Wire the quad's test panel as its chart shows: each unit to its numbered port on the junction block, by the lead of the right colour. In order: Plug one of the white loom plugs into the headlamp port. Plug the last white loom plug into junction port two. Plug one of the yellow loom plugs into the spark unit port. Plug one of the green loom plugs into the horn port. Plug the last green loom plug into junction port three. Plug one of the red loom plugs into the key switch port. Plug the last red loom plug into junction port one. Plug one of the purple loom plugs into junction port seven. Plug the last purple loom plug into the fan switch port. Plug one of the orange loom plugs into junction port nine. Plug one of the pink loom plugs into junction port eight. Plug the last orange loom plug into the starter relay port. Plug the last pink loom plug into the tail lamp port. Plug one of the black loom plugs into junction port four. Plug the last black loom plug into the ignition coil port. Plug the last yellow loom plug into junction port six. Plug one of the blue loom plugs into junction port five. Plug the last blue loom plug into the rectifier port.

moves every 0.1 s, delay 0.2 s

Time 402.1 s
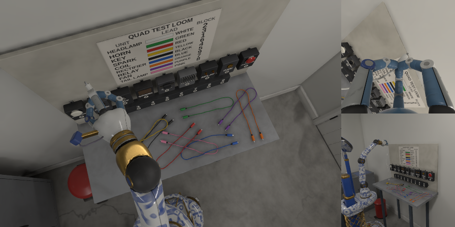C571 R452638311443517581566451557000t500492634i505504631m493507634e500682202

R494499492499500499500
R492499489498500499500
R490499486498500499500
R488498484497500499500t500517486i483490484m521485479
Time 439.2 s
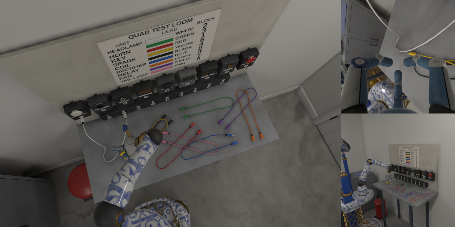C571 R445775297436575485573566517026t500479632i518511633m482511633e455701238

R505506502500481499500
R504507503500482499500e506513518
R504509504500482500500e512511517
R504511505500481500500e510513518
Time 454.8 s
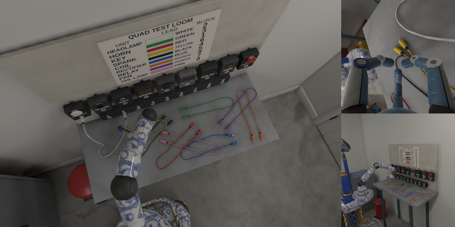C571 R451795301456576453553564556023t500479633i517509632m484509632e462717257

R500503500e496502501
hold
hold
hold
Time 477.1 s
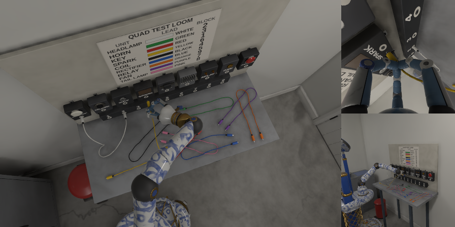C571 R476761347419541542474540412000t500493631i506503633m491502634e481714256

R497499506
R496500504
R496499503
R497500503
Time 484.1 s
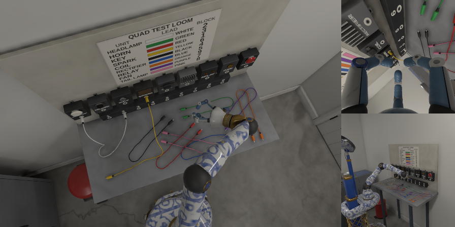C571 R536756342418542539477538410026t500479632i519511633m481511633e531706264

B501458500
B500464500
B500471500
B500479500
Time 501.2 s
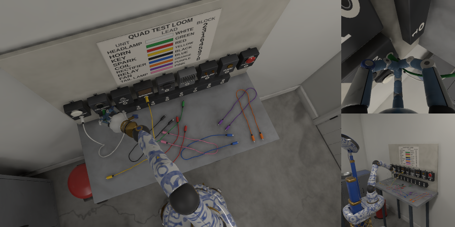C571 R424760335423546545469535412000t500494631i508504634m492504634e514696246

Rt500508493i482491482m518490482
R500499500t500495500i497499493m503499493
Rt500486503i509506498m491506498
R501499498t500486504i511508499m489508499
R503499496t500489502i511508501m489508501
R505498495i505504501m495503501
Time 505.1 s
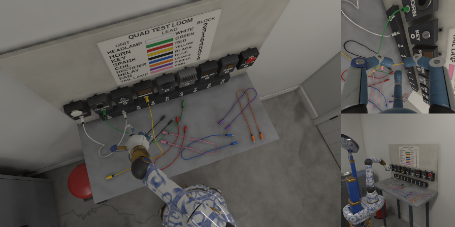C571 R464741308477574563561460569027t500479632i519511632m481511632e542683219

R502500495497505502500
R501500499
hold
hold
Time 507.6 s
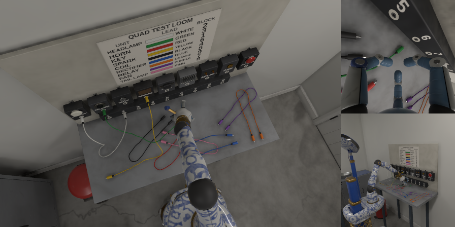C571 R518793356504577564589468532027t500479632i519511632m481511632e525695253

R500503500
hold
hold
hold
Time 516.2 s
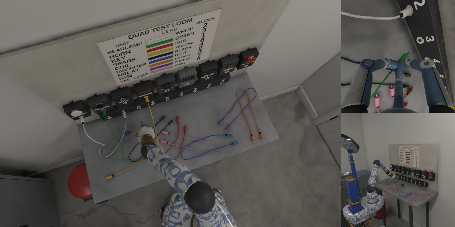C571 R465790335479575563570466563000t500492633i505503630m493506634e525694251

R496499510
Rt500518485i481489482m522485476
Rt500514489i485491488m518487483
Rm518487482
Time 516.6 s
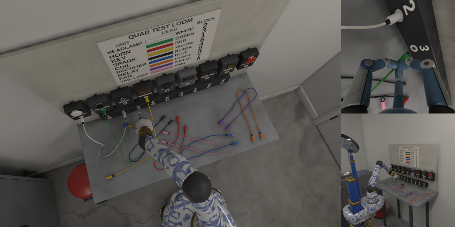C571 R463791342479575563570466563000t500492633i505503630m493506634e524697255

hold
R500500501t500515488i485491487
R499499504500501500500
R498499508499502500500
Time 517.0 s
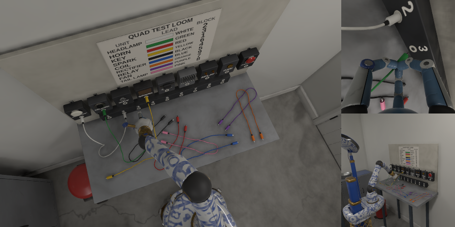C571 R463791342479574563570466563000t500491634i505503631m493506634e524697255

R498499509498503500500
R498499508498503500500
R499500506
R500501505
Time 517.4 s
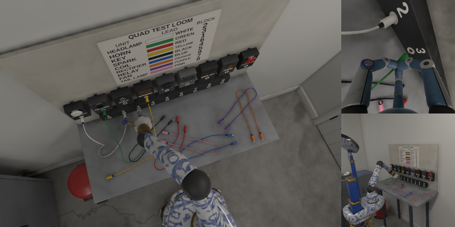C571 R463790345481576563572467561000t500491634i505503631m493506634e524699259

R501502505
R501502504
R500501504i484491486m520487481
R499500504t500517486i483490484m522486478
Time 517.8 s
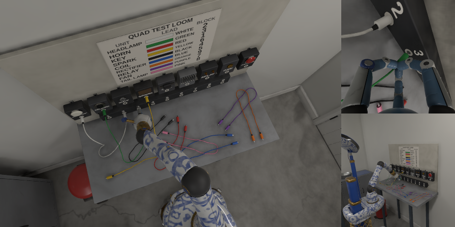C571 R462791347481576562572468561000t500491634i505503631m493506634e524700260

Rt500519484i481489481m523485475
Rt500520483i480488479m524484473
hold
hold
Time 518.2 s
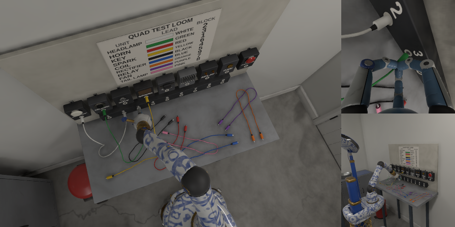C571 R462791347481576562572468561000t500492634i505503631m493506634e524700260

R499500505
R498499506
R497499507
R498500508
Ri480488480
R498500508
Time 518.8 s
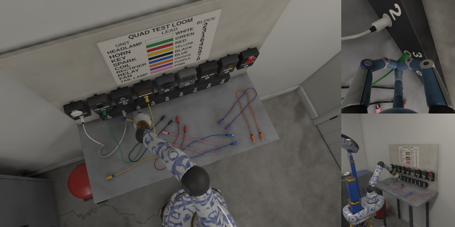C571 R462791348482576562572468561000t500491634i505503631m492506634e523701261

hold
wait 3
R499501503
R500501501
R501500500
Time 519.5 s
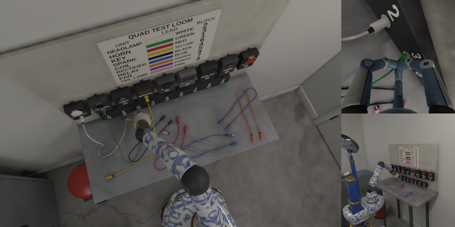C571 R462791349482576562572468561000t500491634i505503631m492506634e523701261

R501500500
hold
Rt500517486i483490484m521486479
Rt500515488i485491487m519488482
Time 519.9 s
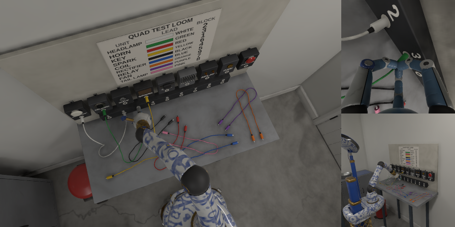C571 R462791349481576562572468561000t500491634i505503631m493506634e523701261

Rt500517486i483490484m521486479
Rt500518485i482489482m523485476
Rt500520483i480488479m524484473
Rt500519483i480488480m524485474
Rt500513489i487492487m517489482
Rt500499495i501501497m502497493
Rt500489500i512507502m491504498
Rt500487501i514508502m488505499
Rt500489501i512507503
Rt500496500i507504502m495503501
Ri502501501
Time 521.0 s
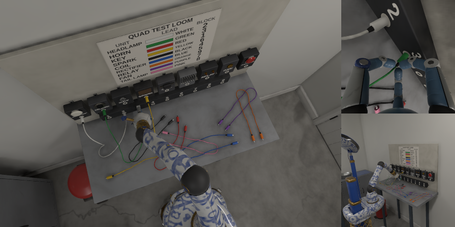C571 R462791349481576562572468561021t500480633i515509632m485509632e523701261

Rt500501500
R500499499i499500500
R500499498
R501498496
R503496494
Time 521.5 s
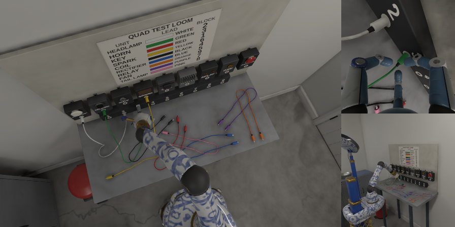C571 R462791348481576562572468561026t500479633i519511633m482511632e523700260

R504492491
R504487489
R503485489
R503485491
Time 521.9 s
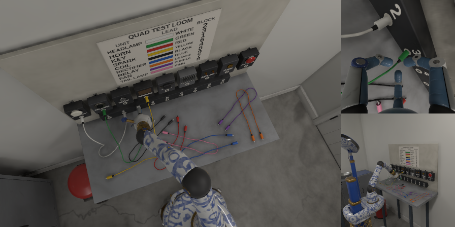C571 R463788345481576563572468561026t500479633i518511633m482511632e525697257

R502490494
R501495497
R500499499
hold
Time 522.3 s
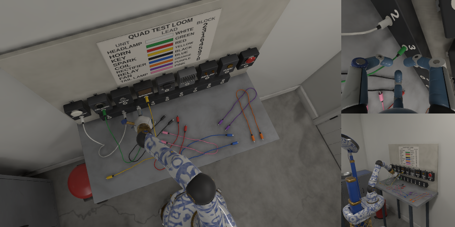C571 R464783342481576563572468561026t500479633i518511633m482511632e527695254

hold
R504498487
R509496473
R513494463
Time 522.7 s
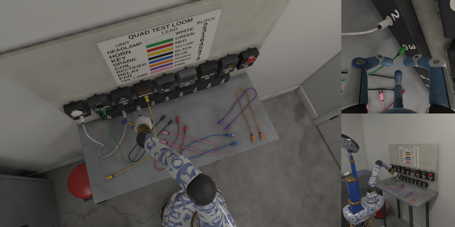C571 R465783340481576562572468561026t500479633i518511633m482511632e528694252

R514495459
R514494456499500499500
R514493457500498497500
R512492466501493493500
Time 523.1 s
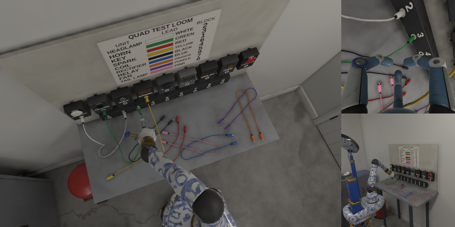C571 R471780322481576563572467561026t500479633i518511633m482511632e533687237

R509491477502489489500
R507491485502487486500
R505492490502487486500
R504492493502487486500
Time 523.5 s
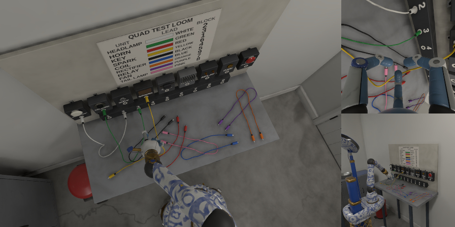C571 R475776311483576563557455569026t500479633i518511633m482511632e538684226

R505492494503487486500
R505492494503486486500
R505493495502486487500
R505494496502486487500
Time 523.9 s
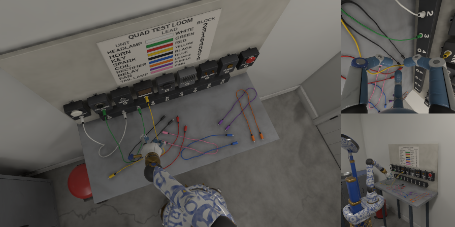C571 R477772308486576564531442576026t500479633i518511633m482511632e539683222

R506495497502487486500
R507496498502487486500
R507497499502486486500
R507498500502486486500
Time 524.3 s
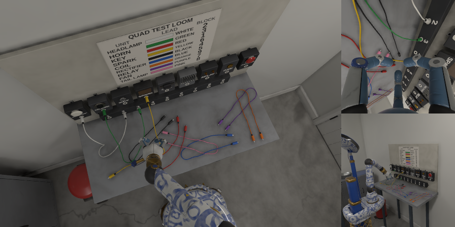C571 R480770306488576563502436577026t500479633i518511633m482511632e541683219

R507498501502486487500
R508499501502487487500
R508500502502487486500
R508501503501486486500
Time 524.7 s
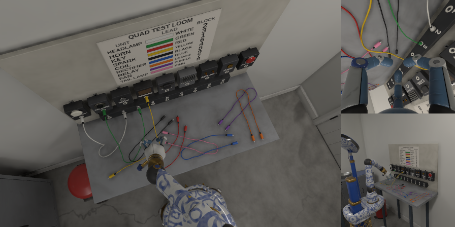C571 R483769307490576564473436572026t500479633i518511633m482511632e542683218

R508501503501486486500
R508501503501486487500
R508502504501487487500
R509502504501487486500
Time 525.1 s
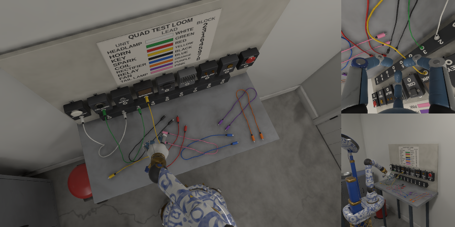C571 R487770308493577564445443562026t500479633i518511633m482511632e542683217

R509502504501486486500
R509502504501486487500
R509502504501486487500
R508502503501486486500
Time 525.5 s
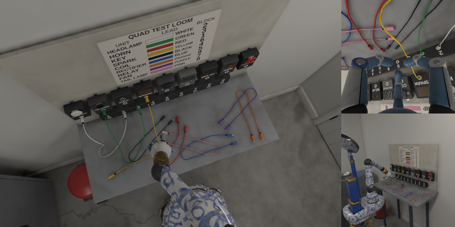C571 R491771310495577564423456547026t500479633i518511633m482511632e542683218

R508502503501487486500
R509502504500487486500
R509501504500486486500
R508500504500486487500
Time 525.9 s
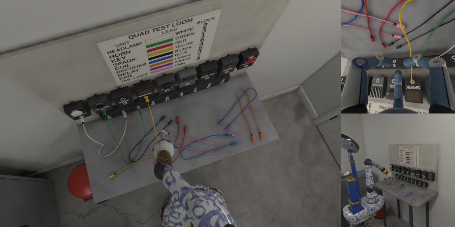C571 R495772311498577564408474528026t500479633i518511633m482511632e542683218

R509500503500486487500
R509500503500487487500
R509500503500487487500
R509501504500486486500
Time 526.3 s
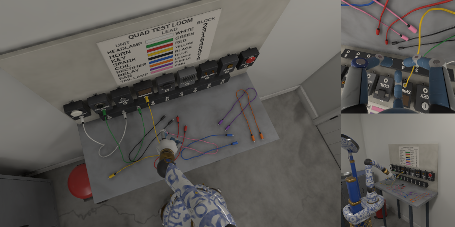C571 R499772313500577564400494507026t500479633i518511633m482511632e543683218

R509501504499486486500
R509501504499486486500
R509501504499486487500
R509502503499486487500
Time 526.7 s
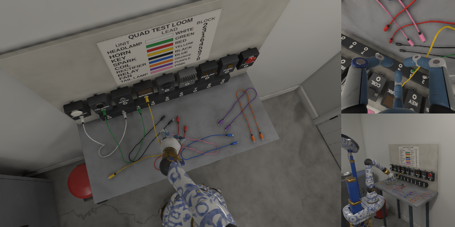C571 R503773315502577564402515486026t500479633i518511633m482511632e543683218

R509503503499486486500
R509504504499487486500
R509505504499487487500
R509506504499486487500
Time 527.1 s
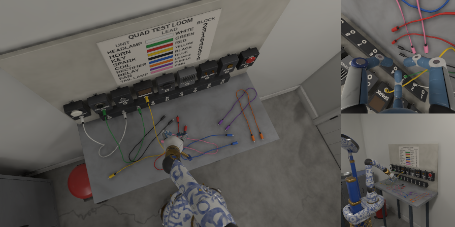C571 R506774316505577563413534465026t500479633i518511633m482511632e543683219

R509507504499486486500
R509509504499486486500
R509510504498486487500
R509511503498486487500
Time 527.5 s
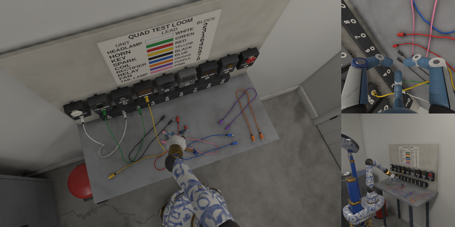C571 R510778318507577563431550447026t500479633i518511633m482511632e542683222

R509512503499486487500
R509513503499487487500
R509514503498487486500
R509515503498486486500
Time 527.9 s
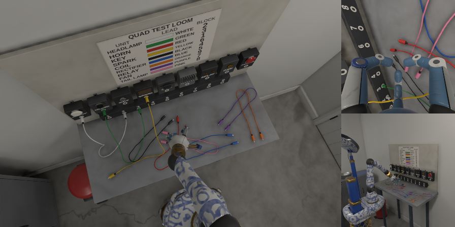C571 R515783320509577563455560434026t500479633i518511633m482511632e541684225

R509516503498487487500
R507522503498489490500
R505526502499492493500
R502519501500496496500
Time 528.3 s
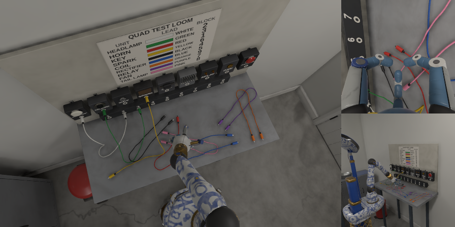C571 R518791321511577563480564425026t500479633i518511633m482511632e539685232

R501509500
R501503500
R500501500
hold
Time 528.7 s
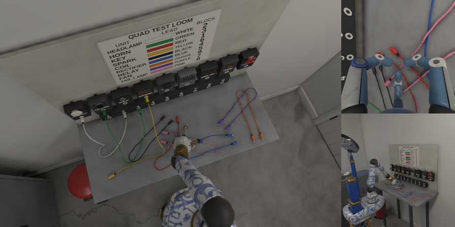C571 R519797321512577563485564425026t500479633i518511633m482511632e538686236

hold
R503502509500499500500
R505505518500497500500e502504516
R505508520500497500500e502505519
R503510516500498500500
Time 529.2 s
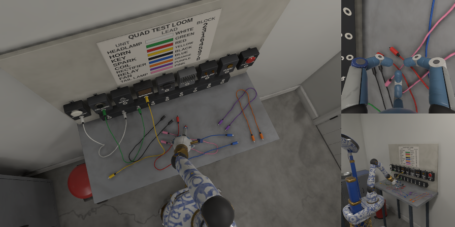C571 R520797324511577563486564425026t500479633i518511633m482511632e538687240

R501512509
R501512503
R501509500
R500508500
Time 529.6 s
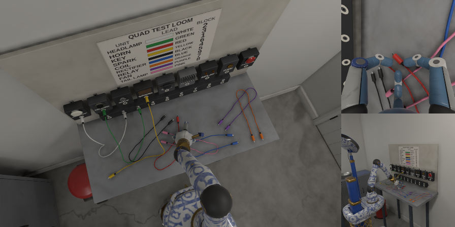C571 R521802330510577563488564424026t500479633i518511633m482511632e537689246

hold
R500504501
Rm499504502
Rm499505503
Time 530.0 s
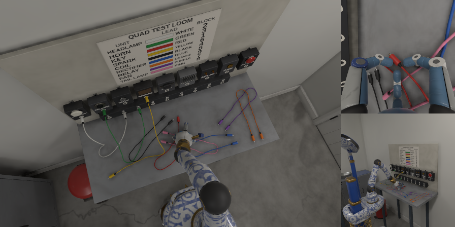C571 R521804329509577563488564424024t500479633i518510632m482507631e537690248

Rm499506503
Rt500502500i499501501m501504503
Rt500505500i496499501m504501502
R501504503t500505500m504500501
Rt500505500i495498500m505500500
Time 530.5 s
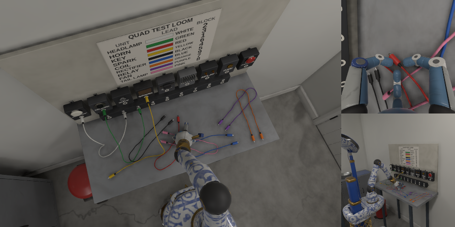C571 R521804329509577563488564424023t500480633i518509633m482507632e537690247

R501503503501500499500t500504500i495498500m505500500
Rt500504500i495499500m505501501
Rt500504500i495499500m505501501
Rt500499500i495499500m505500500
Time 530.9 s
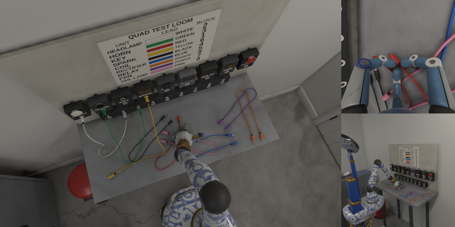C571 R521805330509577563488564424012t500487633i513506633m486504632e537690248

Rt500499500i499500500m506500500
R500496500m506500500
R501488500m506500500
R501479500t500502499i496498498m504500498
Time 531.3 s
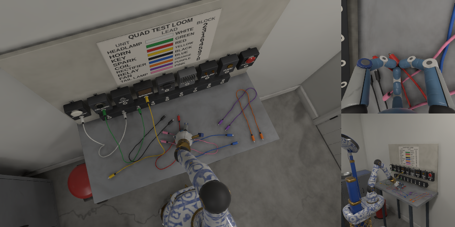C571 R521804330509577563488564424007t500487633i510505633m490503633e537690247

R500475500t500509494i486493490m512494489
R499480500t500515489i479489481m519490480
R500489500t500517487i476487476m523488475
Rt500514490i477488478m523489477
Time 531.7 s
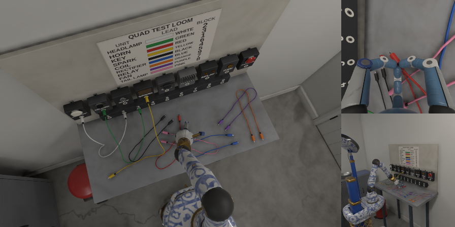C571 R521796330509576564488565425002t500491630i509503632m492502633e539687240

R500499500
Rt500514490i476488477m524489476
hold
R500499500
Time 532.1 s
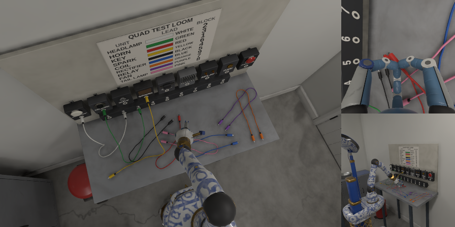C571 R521794330509576564489564424001t500492630i509503633m492502633e539687239

R499489497499499498500
R497477492497497495500
R494464487496495492500
R492456484496494489500
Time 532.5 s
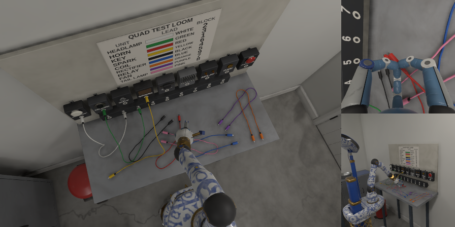C571 R520791329510577563491564424001t500493630i509503633m492502633e540685235

R489452482496493487500
R487452482496492487500
R483454484497492485500
R478458485499491484500
